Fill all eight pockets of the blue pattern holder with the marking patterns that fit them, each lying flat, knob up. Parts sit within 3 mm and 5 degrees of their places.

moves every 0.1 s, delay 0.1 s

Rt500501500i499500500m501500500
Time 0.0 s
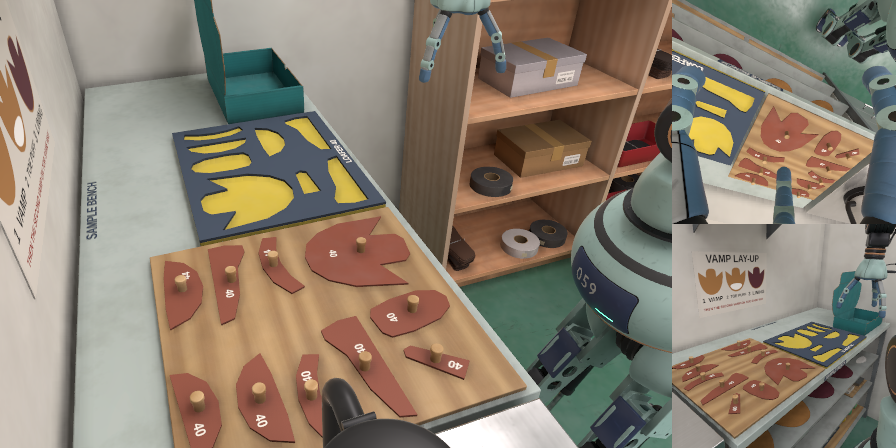C536 R548585490500600500528500404142t500418647i571541647m429541647e611494436

R497501495500499500500t500512500i490494500m510494500
R493503488500497500500
R487505479500495500500t500510499i491495499m509495499
R481507470500493500500t500507499i491495499m509495499
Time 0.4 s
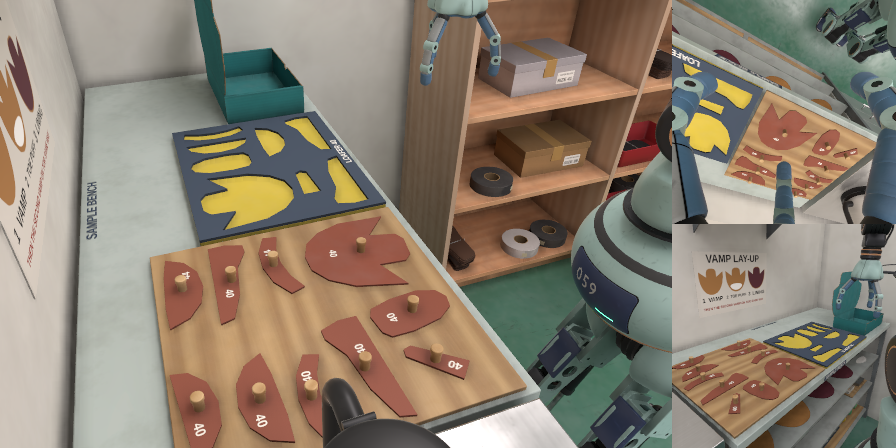C536 R545586485500600500533500405123t500430647i560535647m440535647e611494435

R476509462500490500500t500506500i490495500m510495500
R472511454499488500500t500505500i490494500m510494500
R470512449499488500500t500506500i489494500m511494500
R469513448499488501500t500507500i490494500m510494500
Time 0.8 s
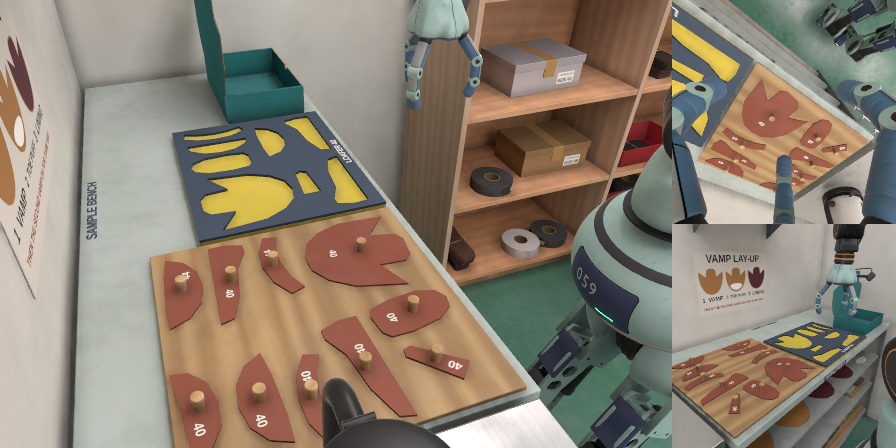C536 R533591466501600501548500412100t500438646i548528647m452528647e607495434

R468513449499487501500t500508500i490494500m510494500
R468513449499487500500t500509500i490494500m510494500
R468514449499488501500t500509500i490494500m510494500
R468514449499488501500t500509500i490494500m510494500
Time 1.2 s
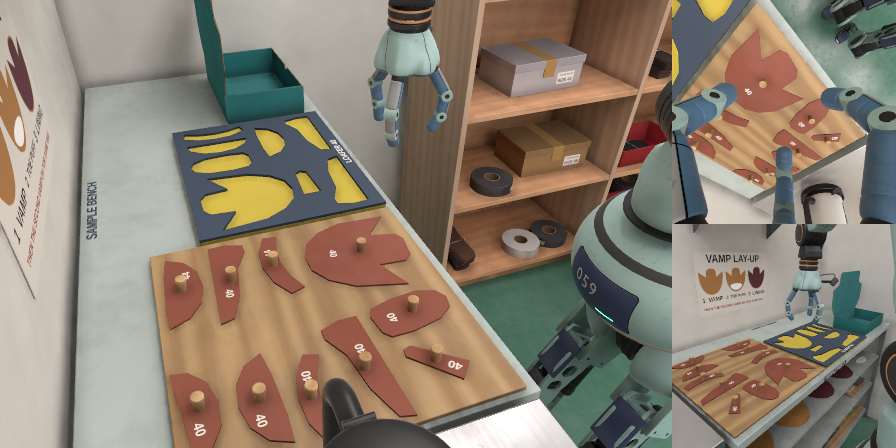C536 R519597443500600501564500423074t500449646i536521647m464521647e598498432

R468515449499488501500t500511500i490494500m510494500
R468516449499487501500t500512500i491495500m509495500
R469517449499487500500t500512500i496497500m504497500
R469517450499488500500t500512500i497498500m503498500
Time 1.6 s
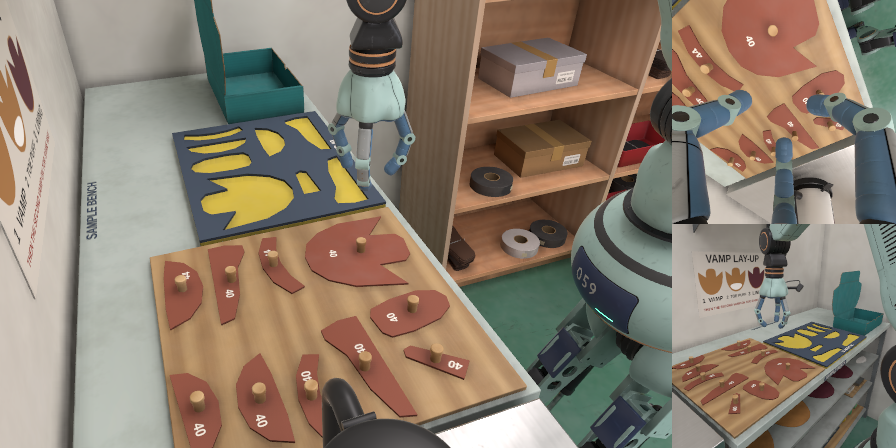C536 R505604420501600501577500437049t500463647i526515647m474515647e584505426

R469518451499488501500t500503499i495497498m505497498
R469519451499488501500t500510496i483490493m517490493
R469521451499488501500t500504499i496498499m504498499
R469522451499488501500t500512497i489494495m511494495
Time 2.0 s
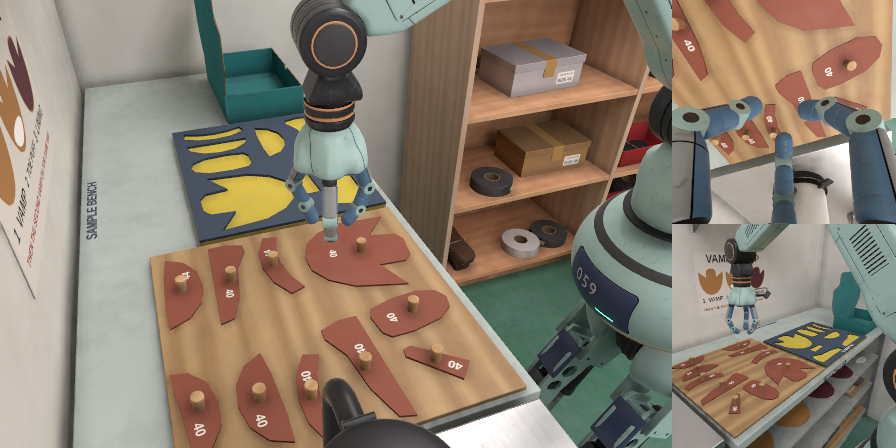C536 R492612399500600501588500452026t500473644i516509643m484509643e570516417

R469524452499488501500t500499503i509505504m491505504
R470527453499489500500t500497502
R471530455499489500500
R473533459499490501500
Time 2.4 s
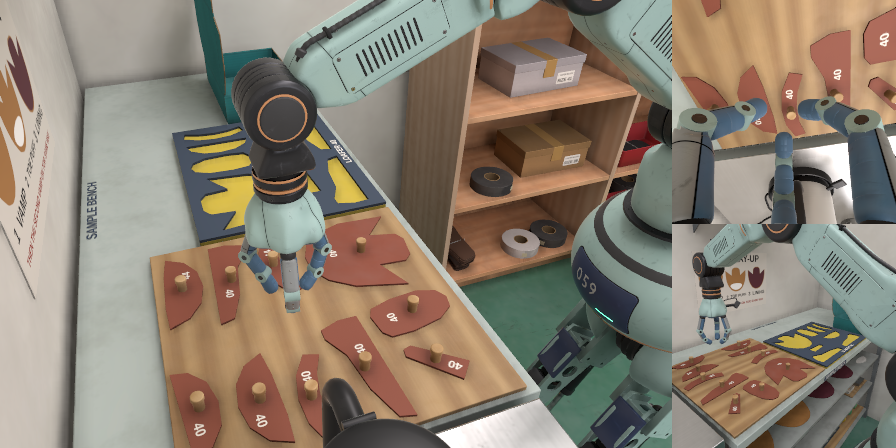C536 R479624378501600501595499468038t500472646i523513646m477513646e556535406

R479533467499492501500
R485532478499494501500
R491527487
R495520495500499501500
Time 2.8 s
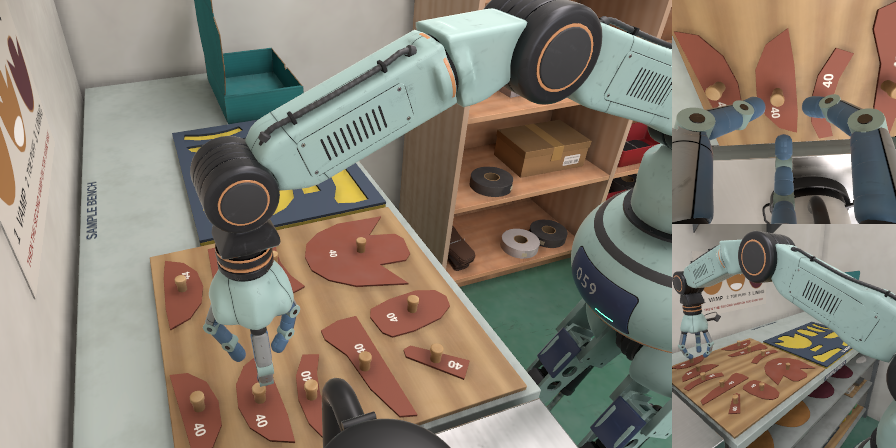C536 R472637367501600500597499477040t500472646i524514647m476514647e550552399

R498512498
hold
hold
R500502501i498499500m502499500
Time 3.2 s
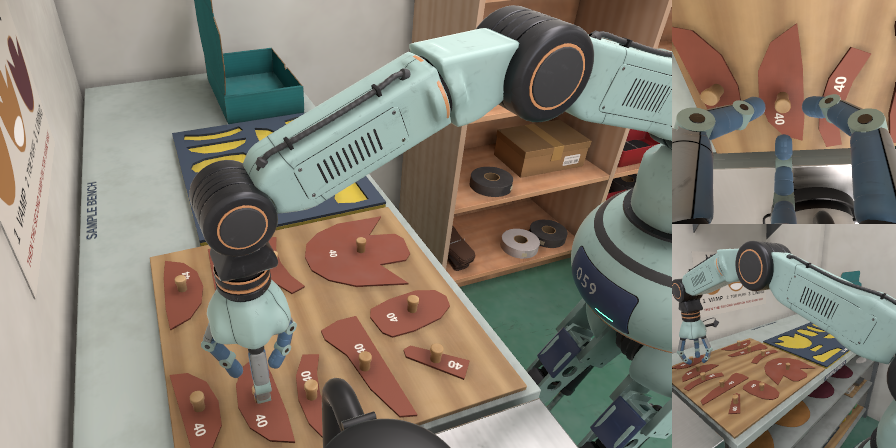C536 R472640366500600500597500477040t500472646i524514647m476514647e549554398

R500513500t500511500i489494500m511494500
R500524499500500501500
R499522499t500512500i493496499m507496499
R500514500t500505500i495497499m505497499
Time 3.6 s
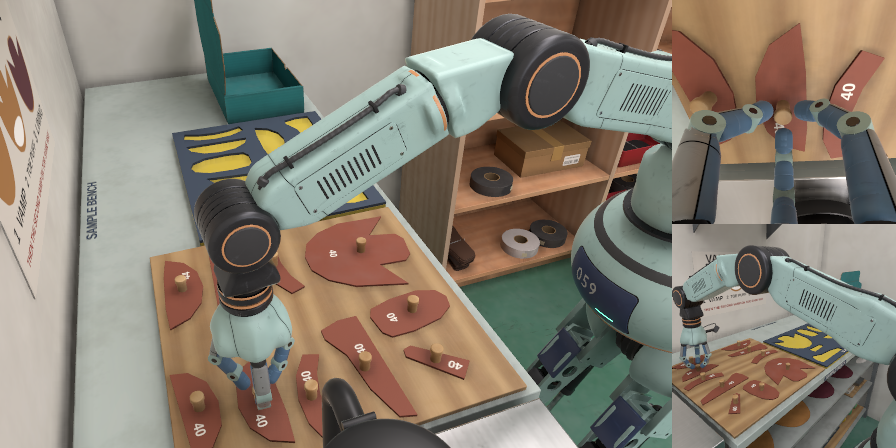C536 R472648366499600500597501477018t500483646i515509647m485509647e548557398

R500506500t500500499i498499499m502499499
Rt500507496i488493494m512493494
Rt500515493i480489488m520488488
R500500500t500519490i476486483m524486483
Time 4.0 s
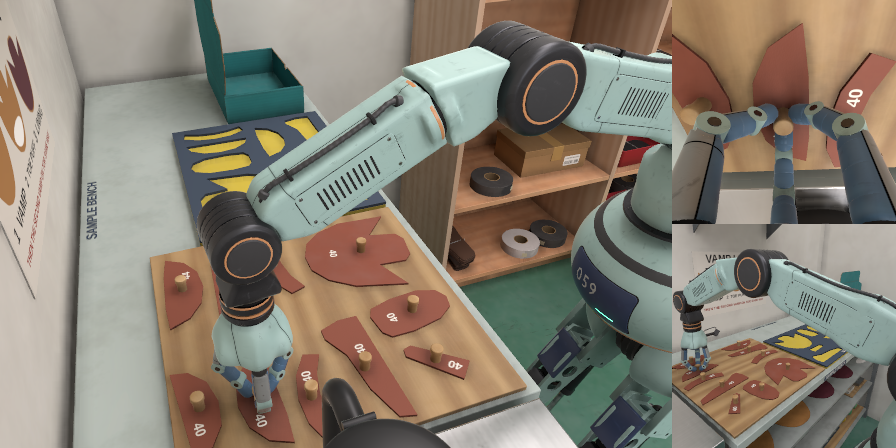C536 R472650366499600500597501477010t500486645i511506645m489506645e548558398

hold
R500498500t500516492i479488486m521488486
R500491500t500514492i480489487m520489487
R500483500t500514493i482490488m519490488
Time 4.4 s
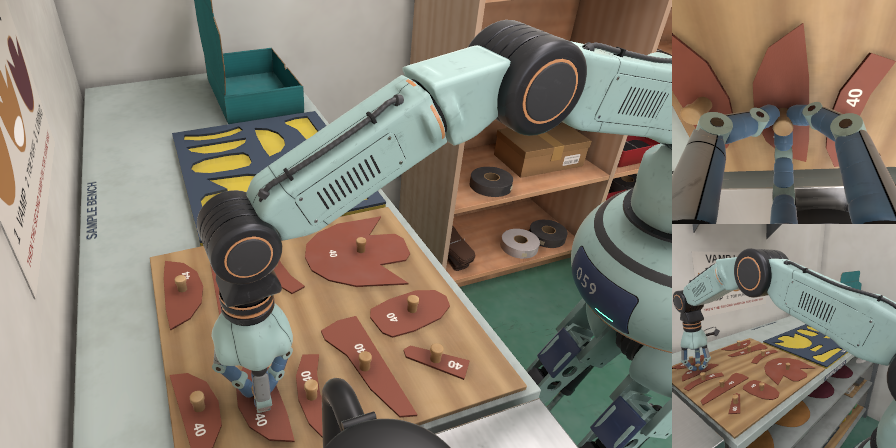C536 R472648366499600500597501477009t500487645i511506645m489506645e548557398

R500476500t500513493i482490489m518491489
R500474500t500512494i483491490m517491490
R500483500i484491490
Rt500511494m516491490
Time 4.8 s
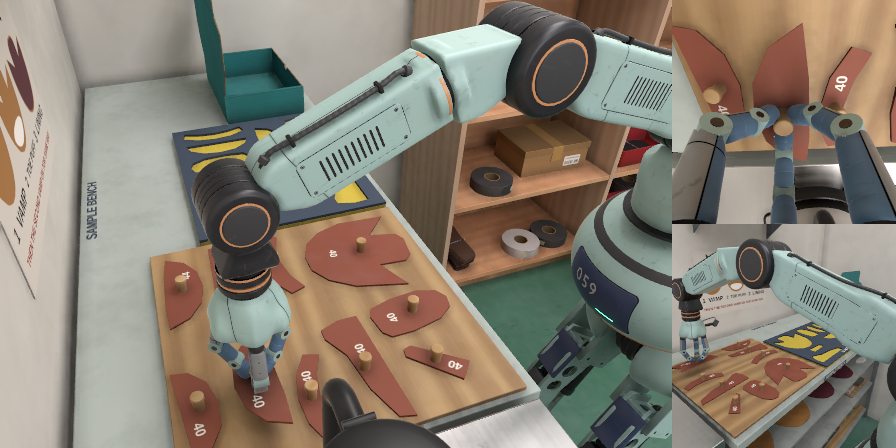C536 R472639366499600500597501477009t500487645i511506645m489506645e549552398

Ri485492491m515492491
Rt500510495
hold
Ri486492492 B501497500
B502492500
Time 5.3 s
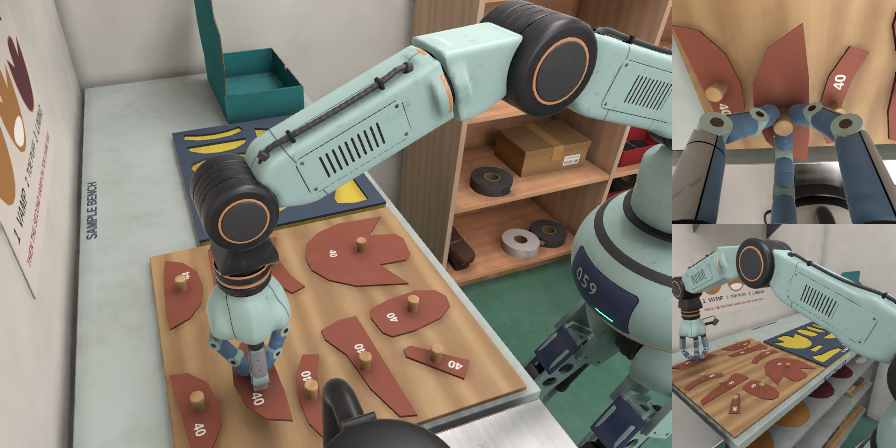C536 R472639366499600500597501477009t500487645i511506645m489506645e549552399

Rm514492492 B503486500
Ri486493492 B505480500
Rt500509495m514493492 B506475500
B507471500
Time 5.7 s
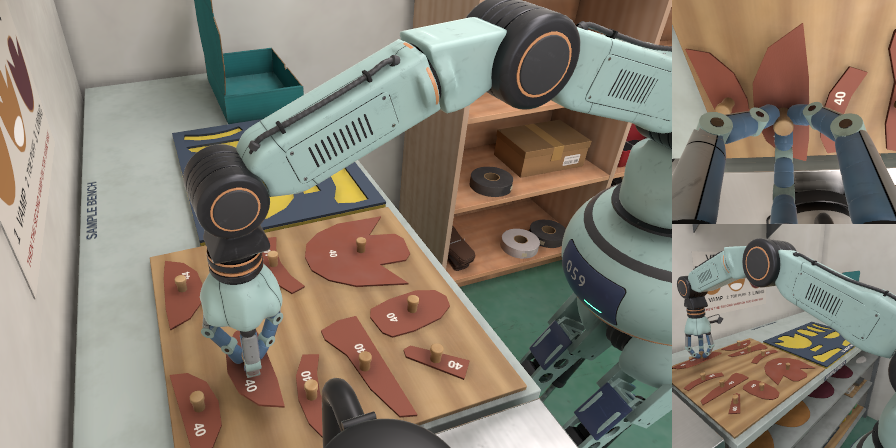C536 R467639373499600500597501477010t500487645i511506645m489506646e545552406

B507468500
B508466500
B508465500
Rt500510495i485492491m515492491 B508466500
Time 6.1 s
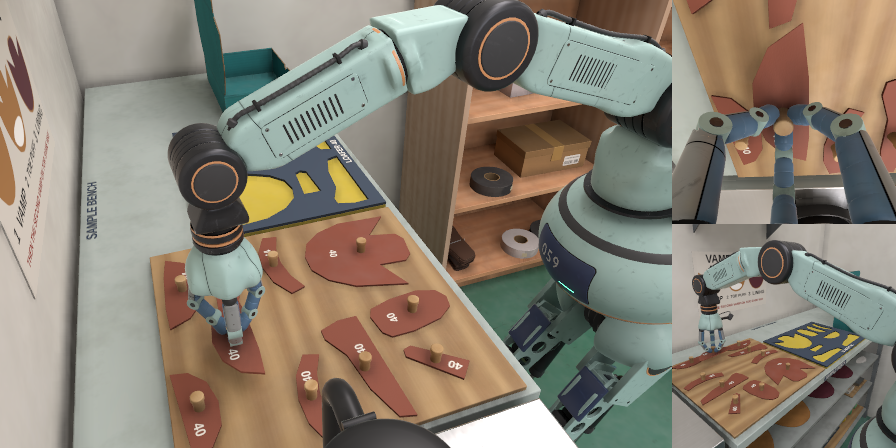C536 R460639387499600500597501477010t500486645i511506645m489506645e537552419

B508467500
B507469500
B507471499
B506475499
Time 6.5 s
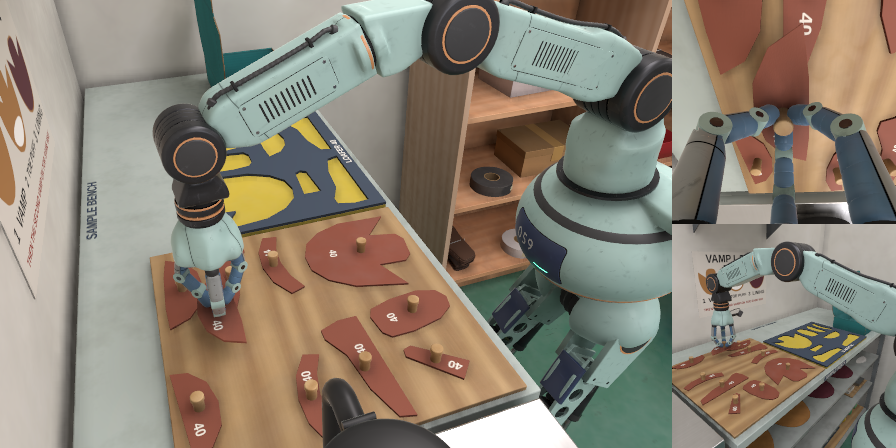C536 R452639399499600500597501477010t500486645i511506645m489506645e530552432

B505480500
B503485500
B502490500
hold
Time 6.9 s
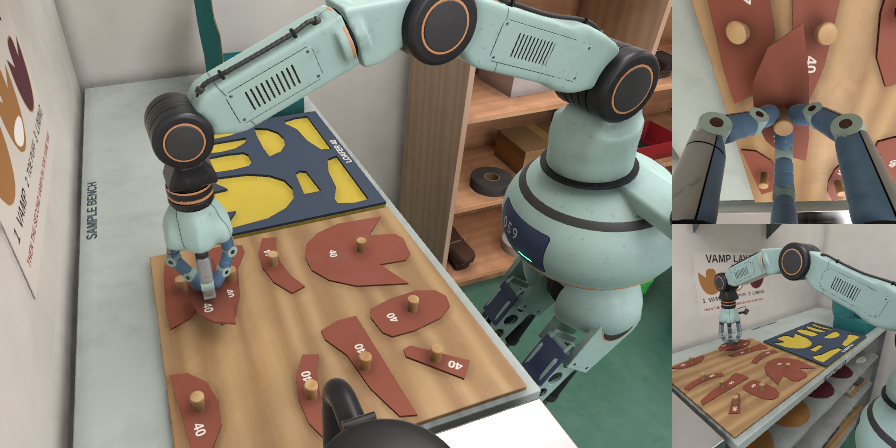C536 R449639406499600500597501477010t500486645i511506645m489506645e527552438

hold
hold
hold
hold
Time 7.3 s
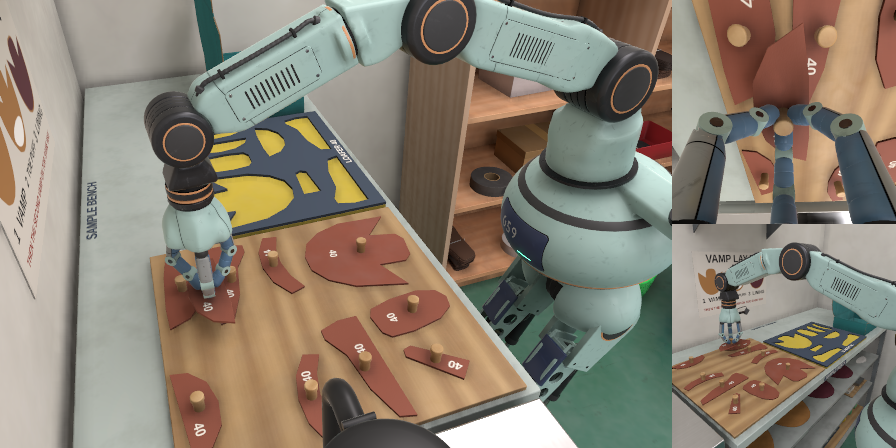C536 R449639405499600500597501477010t500486645i511506645m489506645e527552438

R500498508500505500500
R501496516500510500500
R502496525500516500500
R502498533500521500500
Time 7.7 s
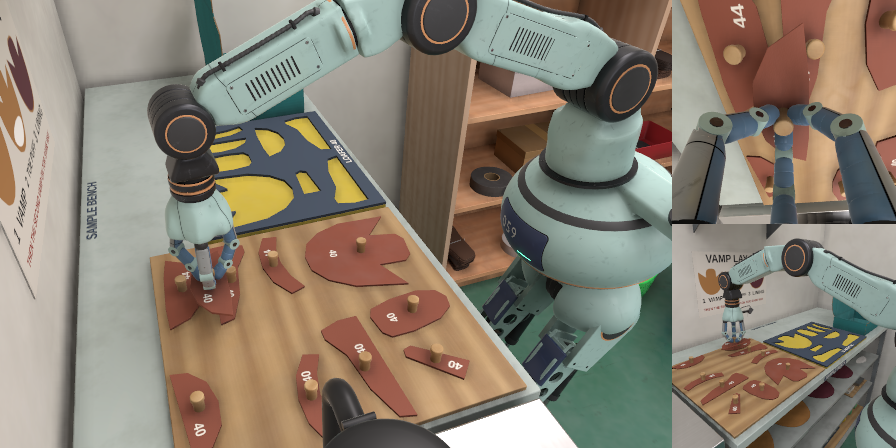C536 R449638412499600500593501463010t500486645i511506645m489506645e527548442

R502499542500526500500
R503499550500531500500
R504499552500533500500
R504499552500533499500
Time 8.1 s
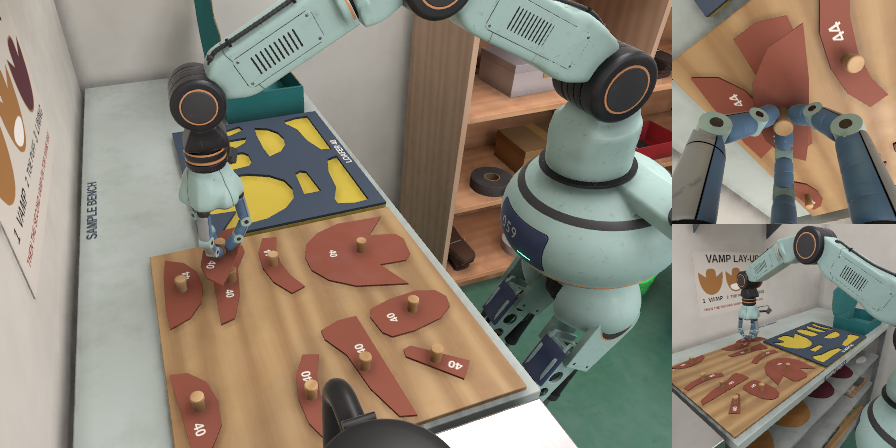C536 R450637430499600500572501431009t500486645i511506645m489506645e528541449

R503500551501533499500
R503500551501533500500
R503500551500533500500
R503499552500533499500
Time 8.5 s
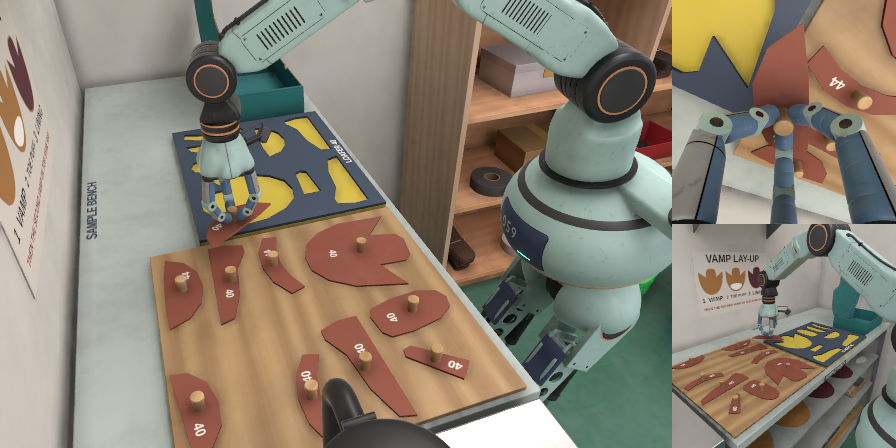C536 R452637456500600500523500403009t500486645i511506645m489506645e529535463

R503500552501532499500
R503500551501532500500
R503500551500533500500
R503500551500533500500
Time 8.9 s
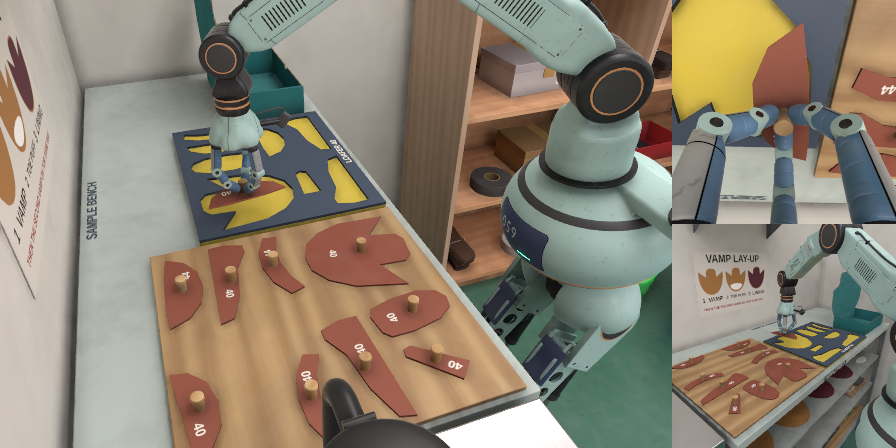C536 R453637476500600500479500402009t500486645i511506645m489506645e530533470

R503500551501532500500
R503500551501532500500
R503500551500533500500
R503500551500533500500
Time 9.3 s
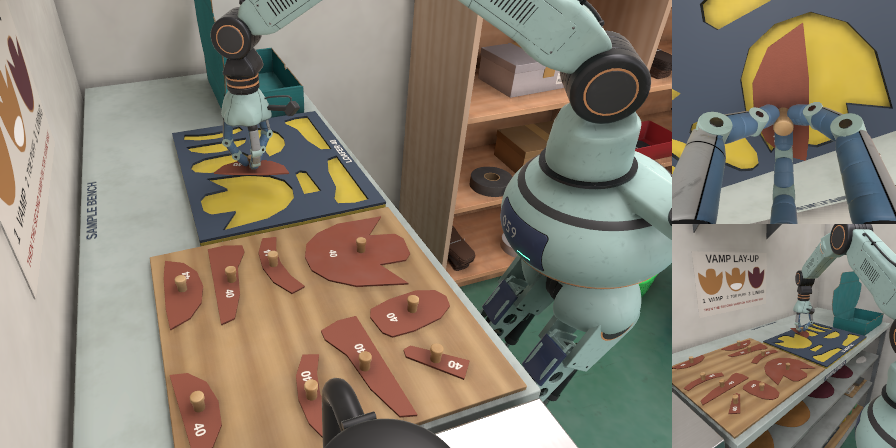C536 R455637501500600500429500429009t500486645i511506645m489506645e530534484

R503500552501533500500
R503500552501533500500
R503500552500533500500
R503501551500532500500
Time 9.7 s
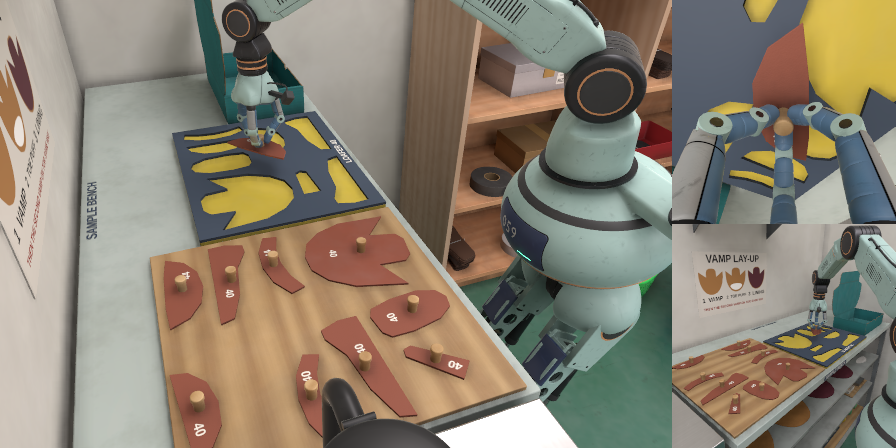C536 R456637525500600499404500473009t500486645i511506645m489506645e530538496

R503502549501531500500
R502504547501530500500
R502509539500525500500
R502513530500519500500
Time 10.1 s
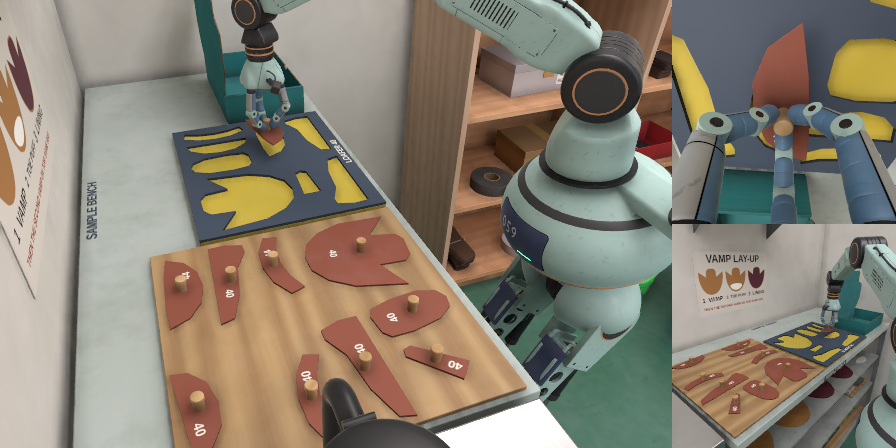C536 R457639545500600499401500517009t500486645i511506645m489506645e529547507

R501513517501511500500
R500512507501505500500
R500507503
R500503501
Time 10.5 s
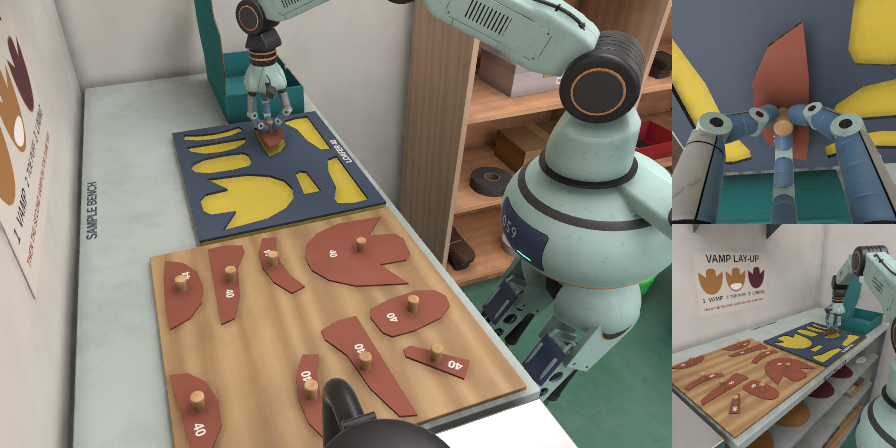C536 R457644550500600500404500528009t500486645i511506645m489506645e528551510

R500500500500500501500
hold
hold
R500505500500500501500
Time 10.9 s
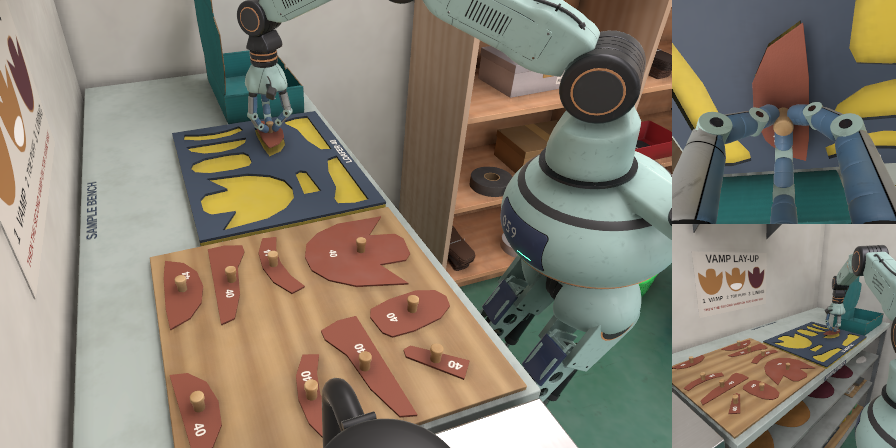C536 R457644550500600500404500528009t500486645i511506645m489506645e529551510

R500510501501500502500
R501511501
R500509500
R500507500
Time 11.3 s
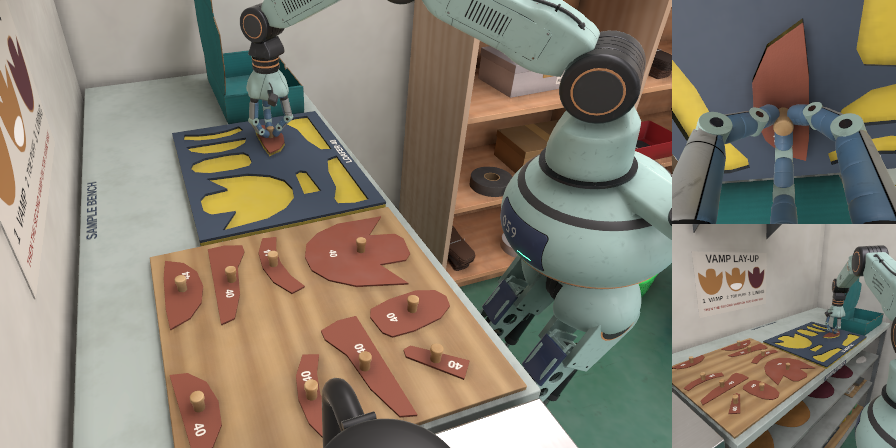C536 R457649550498600501404498528009t500486645i511506645m489506645e528552510

R500505500
hold
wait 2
R500500500t500505498i492496496m508496496
Rt500499500i499500500m501500500
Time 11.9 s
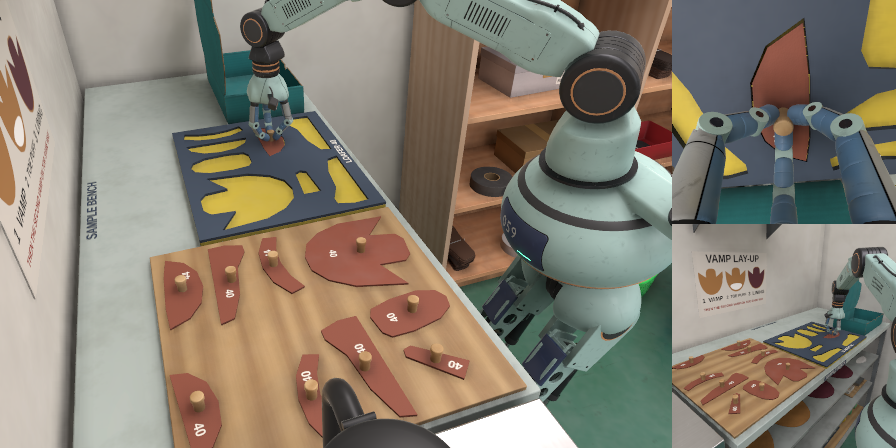C536 R457650550498600501404498528010t500486645i511506645m489506646e528552510

Rt500498500i502501500m498501500
Rt500496500i503502500m497502500
Rt500489500i510506500m490506500
Rt500488500i512507500m488507500
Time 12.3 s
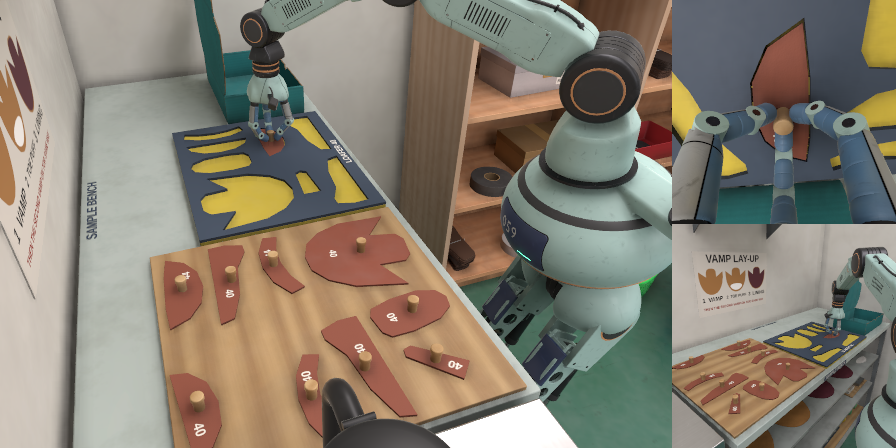C536 R457650550498600501404498528020t500480646i515509646m485508646e528552510

Rt500492501i509505501m491505501
hold
hold
hold
R500495499
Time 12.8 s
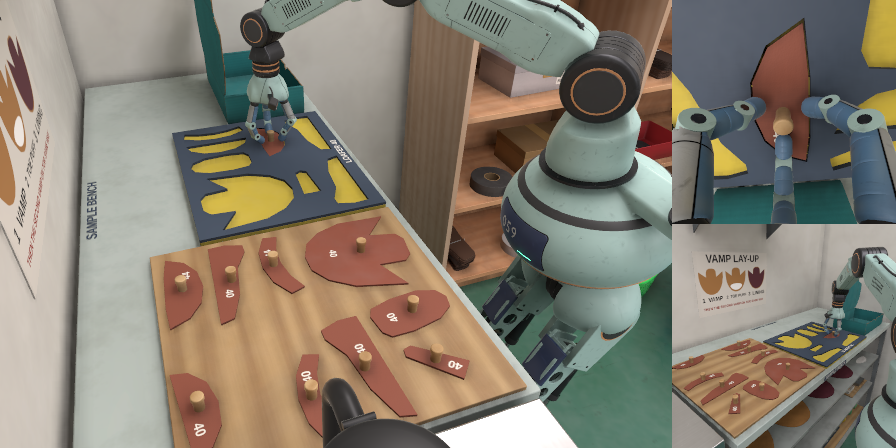C536 R457650550498600501404498528039t500472647i524513647m476513647e528552510

R501486497500499500500
R505478491500496500500
R510474480500492500500
R516475466500487500500
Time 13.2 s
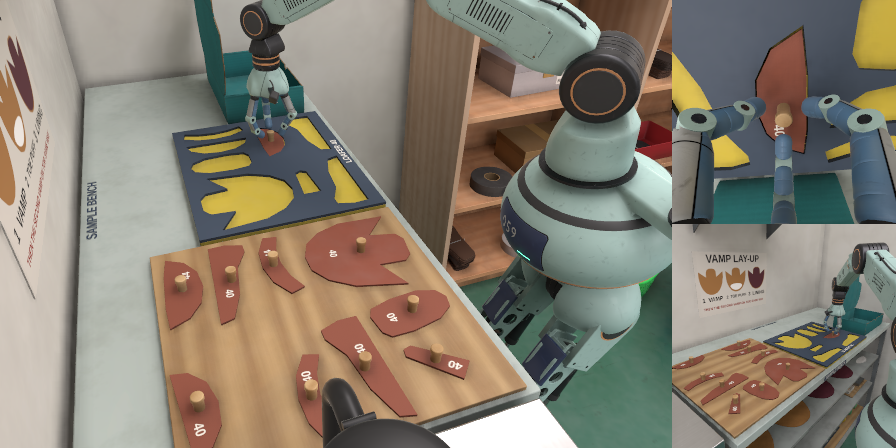C536 R459643547497600501403497524039t500472647i524513647m476513647e531543506

R522482453500481499500
R527490444499477499500
R528496441499476499500
R528499441500476499500
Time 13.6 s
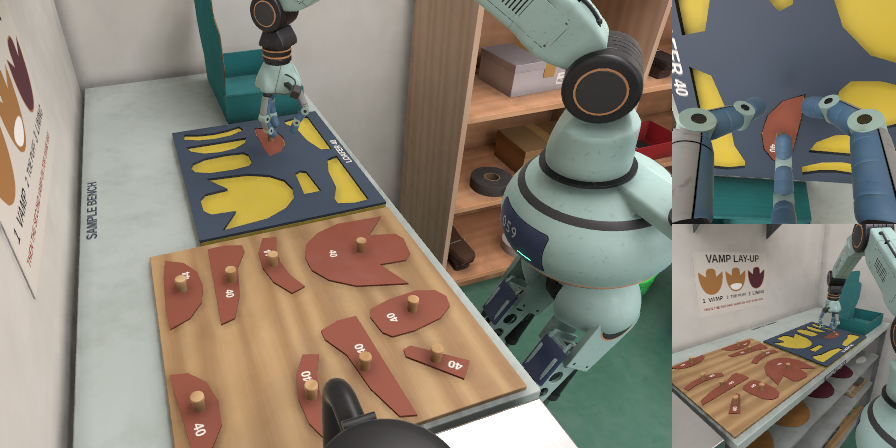C536 R469636526497600500400497494039t500472647i524513647m476513647e539525493

R528500442500476499500
R528500442499476498500
R528500441499476498500
R528500441500476499500
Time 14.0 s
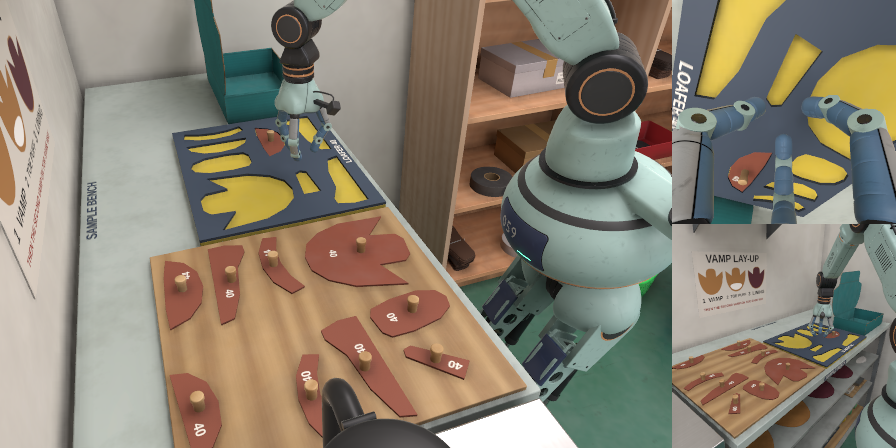C536 R481636500499600500409499459039t500472647i524513647m476513647e546515480

R528500442500476499500
R528500442499476499500
R527500442499477499500
R527500442500477499500
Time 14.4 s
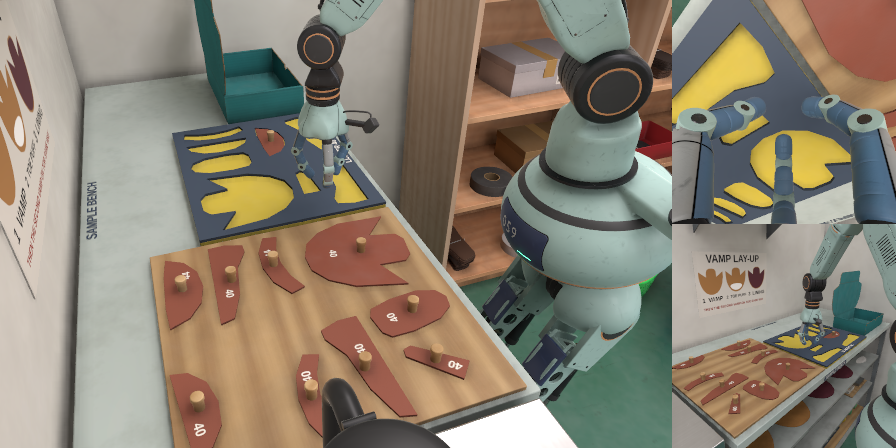C536 R494636474499600500430499429039t500472647i524513647m476513647e554509469

R526501445500477499500
R523503450499480499500
R519506460499484499500
R514508471499488500500
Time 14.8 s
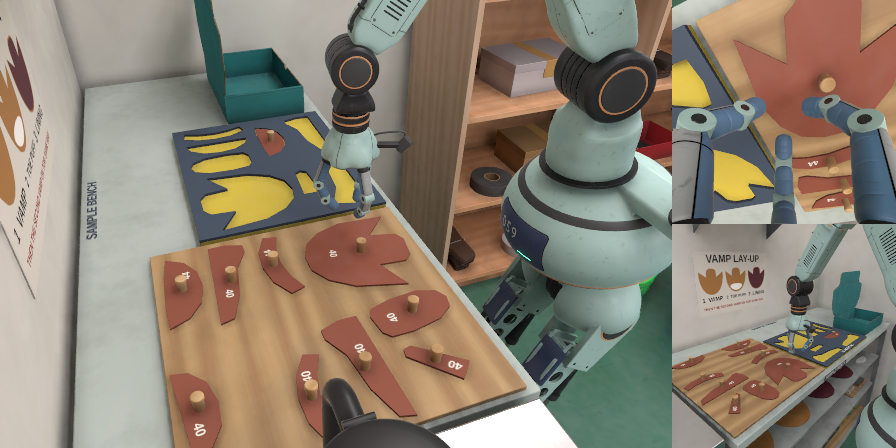C536 R503637453500600501453501412039t500472647i524513647m476513647e558507462

R508510482499493500500
R503508491499496500500
R501504497
hold
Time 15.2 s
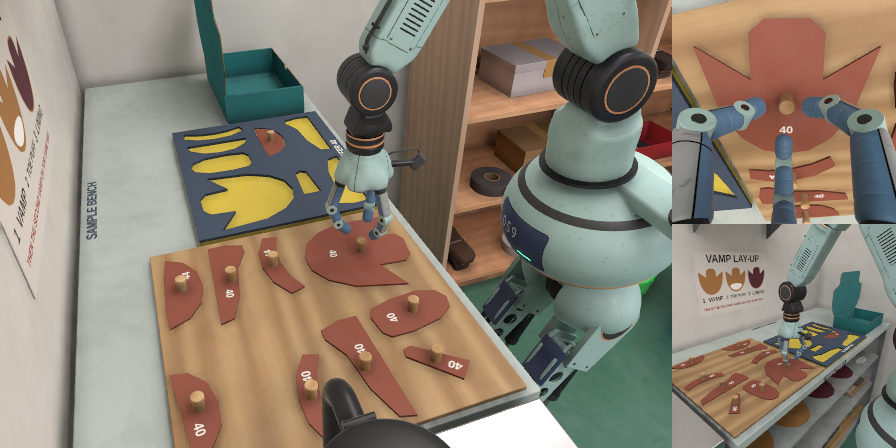C536 R507641444500600500466500406039t500472647i524513647m476513647e558508458

hold
R499512499t500512500i489494500m511494500
R498523498
R498521498t500509500i492496500m508496500
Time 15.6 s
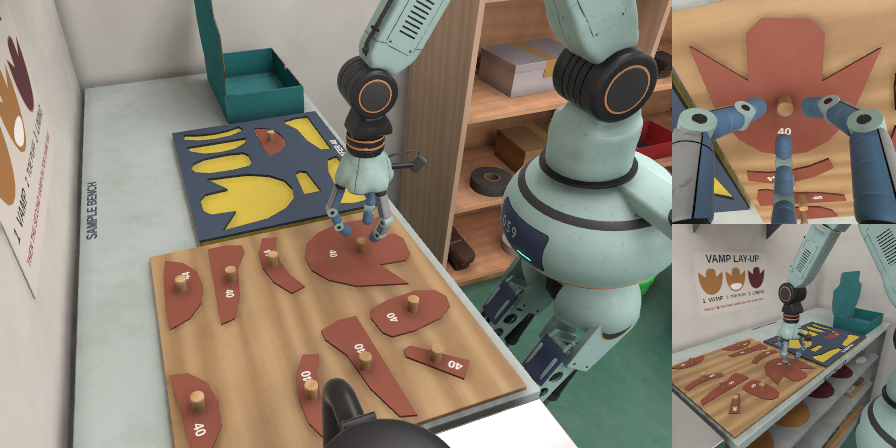C536 R508643444500600500466500406034t500475647i522513647m478512647e556509457

R499513499t500507497i490494495m511494495
R501506500t500501500i498499499m502499499
R500502500t500508497i490494495m510494495
Rt500513493i484491491m516490490
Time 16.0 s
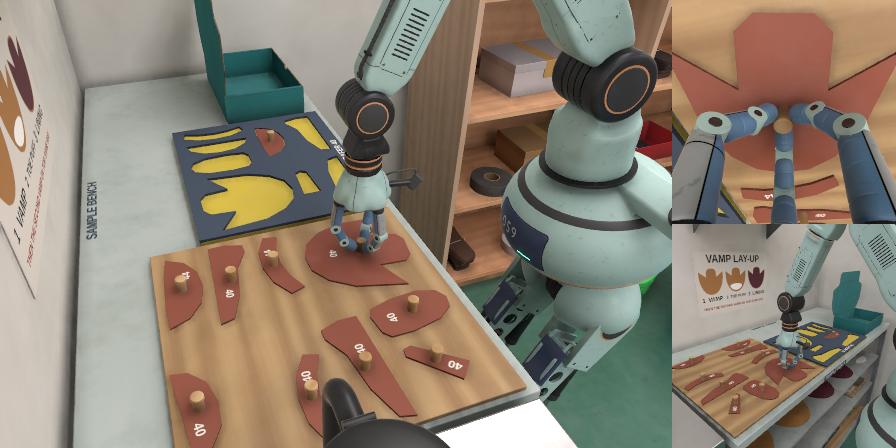C536 R507649443500600500466500406014t500484646i512507646m487508646e551512456

Rt500517491i480488487m521487486
Rt500515492i482490489m518489488
R501498500t500514493i484490490m517490489
R500491500t500513494i485491491m516490490
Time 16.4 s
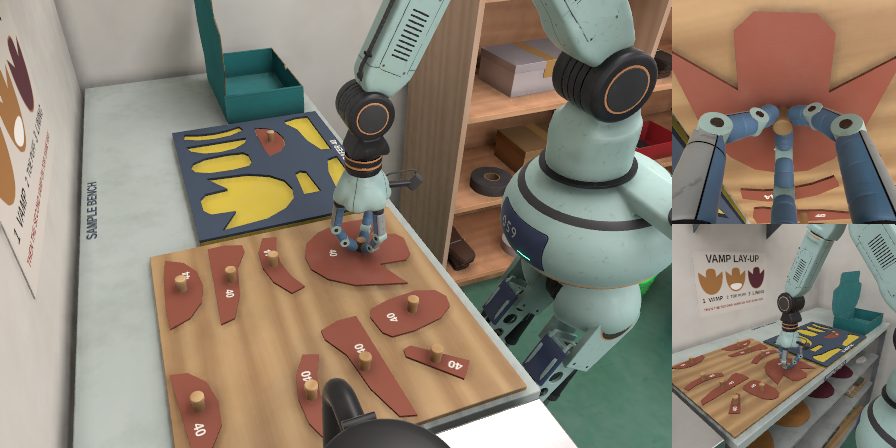C536 R507649443500600500466500406009t500486645i510506645m489506645e552512456

R500483500i486491491m515491490
R500476500t500512494i486492492m515491491
R500474500t500511494i487492492m514492492
R500482500i488493493m513492492
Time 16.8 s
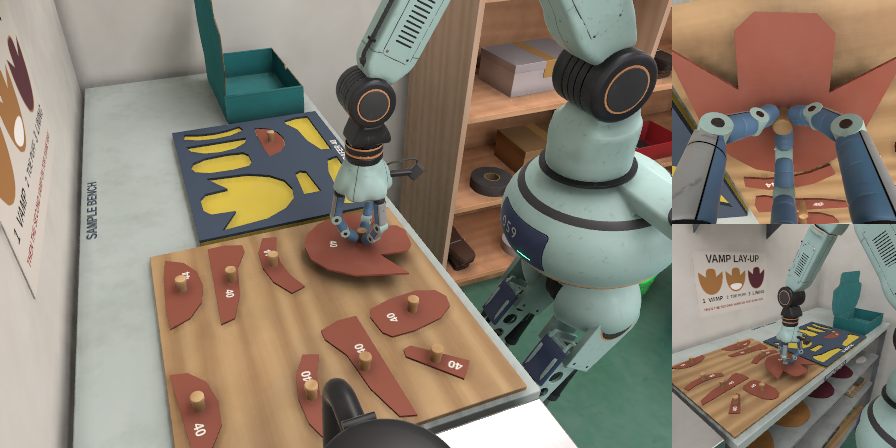C536 R507643443499600500466500406010t500486646i510506645m489506645e556509457

Rt500510495i489493494m512492493
hold
hold
R497498503500505500500i490493494m511493493
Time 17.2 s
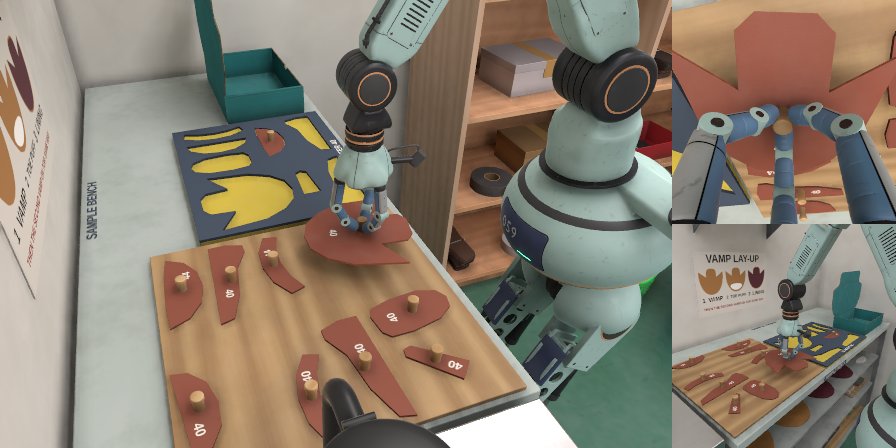C536 R507638443500600500466500406010t500486646i511506645m489506645e559507458

R493496505500510500500t500509495
R489496508500516500500
R486497511500521500500
R481498514500527500500
